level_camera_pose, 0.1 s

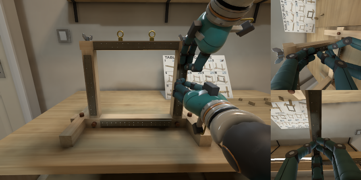R 154 86 357, -1 -14 99, -100 1 -1, 0, tips 0 -9 145, 12 9 146, -12 8 146. L 154 20 359, 0 61 79, 1 79 -61, 3, tips 0 11 146, 12 -10 147, -12 -9 146. Base. Head 0 16. Camera 261, 0 28 96, 100 0 0
R539521339499486599400501499000t500500500i500500500m500500500 L539505340500561579501579439003t500500500i500500500m500500500 B500500500 E500500

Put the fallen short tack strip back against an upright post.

R539521340499486599400501499003t500498501i500501501m500502501
